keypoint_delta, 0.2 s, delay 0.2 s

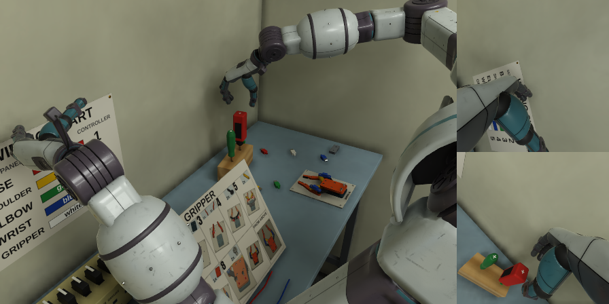R 40 589 1310, 9 98 20, -92 1 38, 66, tips 21 15 154, 30 101 154, 6 101 155. L -366 373 734, -14 -9 99, 90 -43 9, 119, tips 21 14 152, 30 -130 154, 6 -130 154. Base. Camera 868, 0 52 85, 100 0 0

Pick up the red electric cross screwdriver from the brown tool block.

R500506501493501502501499497t500500500m500501500 L501500500500499499500499499t500500500 B500500500
